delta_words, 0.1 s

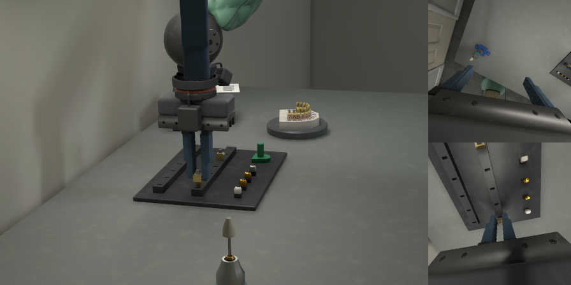R -38 390 1058, 0 100 0, 96 0 -28, 13. L -19 119 627, 0 100 0, -1 0 100, 110. Base. Camera 437, -1 31 95, 100 4 0

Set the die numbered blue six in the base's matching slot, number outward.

R right 2 up 23 away 4 ccw 2 close 13 L right 0 B500500500
